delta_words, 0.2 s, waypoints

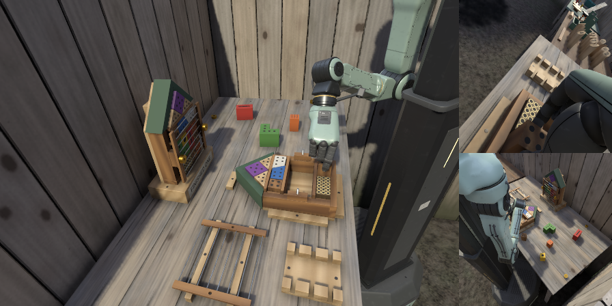R 238 517 619, 1 100 0, -29 0 -96, 19, tips 20 30 148, 20 81 150, 8 54 75, -13 52 67. Base. Camera 637, -6 59 80, 99 10 0

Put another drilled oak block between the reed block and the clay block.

R right 2 down 13 away 1 close 15t503525493i504476492m500499501r500500500 B500500500
